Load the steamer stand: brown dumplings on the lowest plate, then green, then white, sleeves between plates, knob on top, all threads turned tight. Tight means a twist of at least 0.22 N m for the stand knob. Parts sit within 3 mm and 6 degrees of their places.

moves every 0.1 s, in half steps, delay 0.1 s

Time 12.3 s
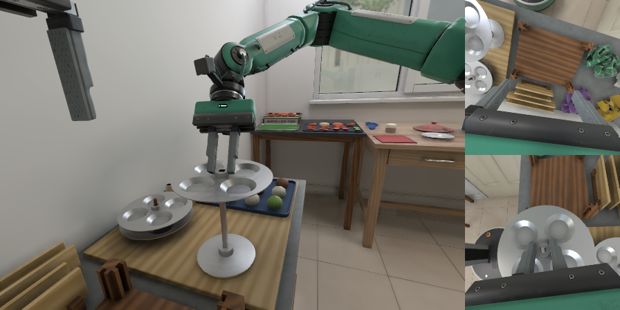C518 R493535336488582444402500521025e567460425 L462504284500600500473500404110e507464203

R496530500
R500528500
R503538501
R503552501
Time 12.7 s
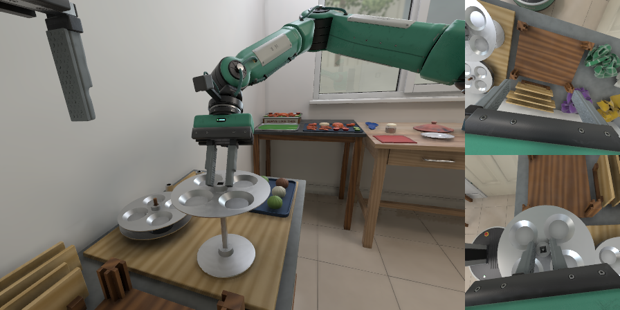C518 R492543336488582444402500521025e564464424 L462504284500600500473500404110e507464203

R502566499e480534494
R502570499e480534494
R503572501e480540496
R503570501e480544496
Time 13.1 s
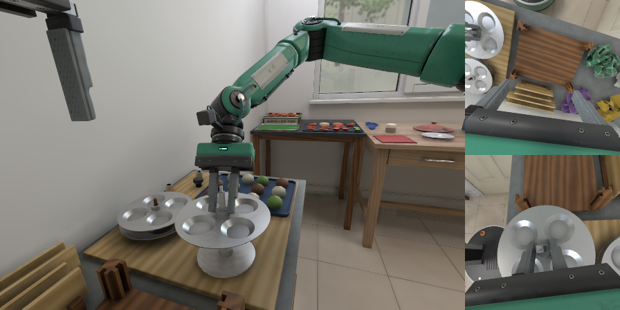C518 R492558336488582444402500521025e560472423 L462504284500600500473500404110e507464203

R503560501e482540495
R502542499
R502528499
R503518501
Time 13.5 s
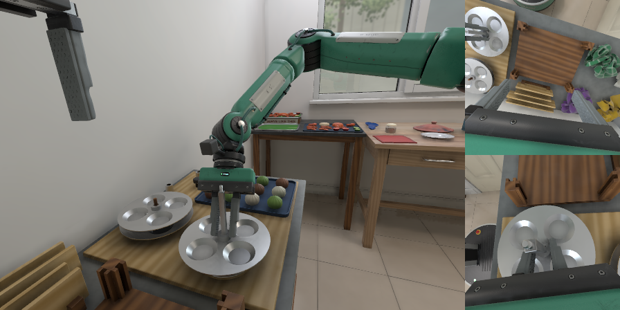C518 R492569336488582444402500521025e558478423 L462504284500600500473500404110e507464203

R503506501
hold
hold
R502498499500500500517
R502492499
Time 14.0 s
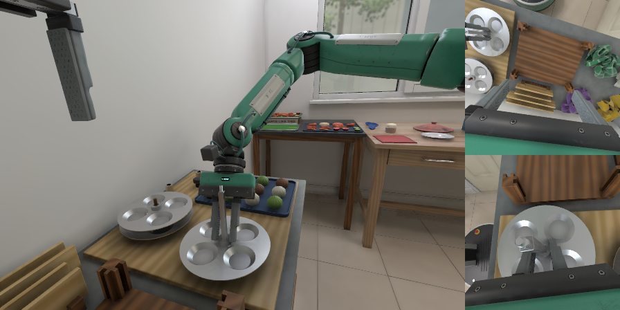C518 R492571336488582444402500521025e557479423 L462504284500600500473500404110e507464203

R503474503503496501500
R505456511506492499500
R509456540513484499500
R511470569517476499510
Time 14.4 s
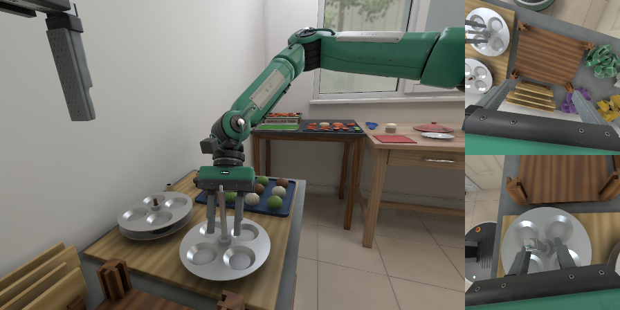C518 R493565338491584446401500517042e560474424 L462504284500600500473500404110e507464203

R511488587519472498500e518494516
R509504593519472498500e514496511
R503508591520472500500
R497506591521472502500
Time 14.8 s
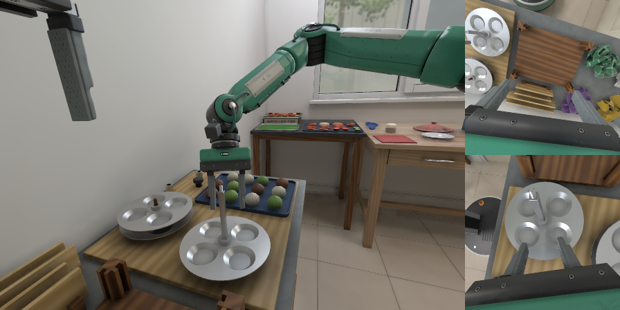C518 R495563357501591458400500497052e564473427 L462504284500600500473500404110e507464203

R490508590521472504500
R482508587522472505500e498520505
R473508587522472505500e495524502
R466508585520472506500e489516494
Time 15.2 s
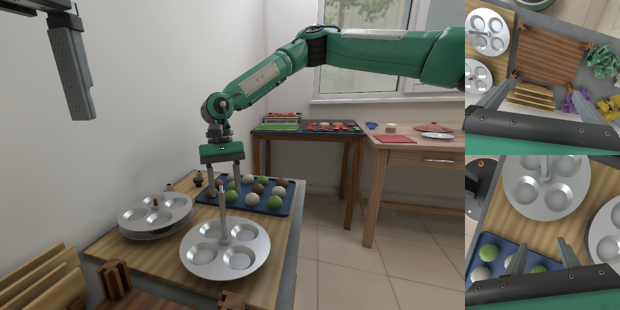C518 R492565376506596474403500475052e565475429 L462504284500600500473500404110e507464203

R462508581520472506500e483510486
R460506573519474507500e482508484
R467506559514480507500
R475502542511484506500
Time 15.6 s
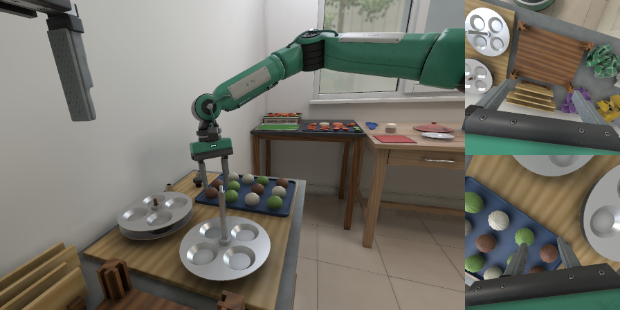C518 R485567392506599487409500458052e563477428 L462504284500600500473500404110e507464203

R488500523
hold
R502498499501500502500
hold
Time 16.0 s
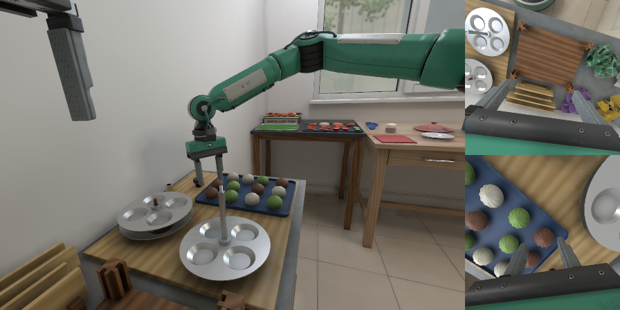C518 R481567398505600492412500452052e562477427 L462504284500600500473500404110e507464203

R502502499
R499520498
R497538497
R497542499
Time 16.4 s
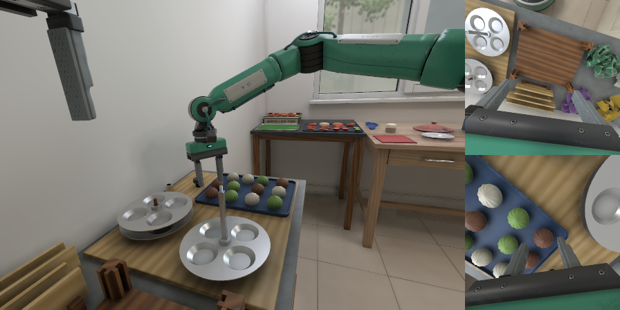C518 R481570398504600492412500452052e561480426 L462504284500600500473500404110e507464203

R502534499
R502516499
hold
R502498499
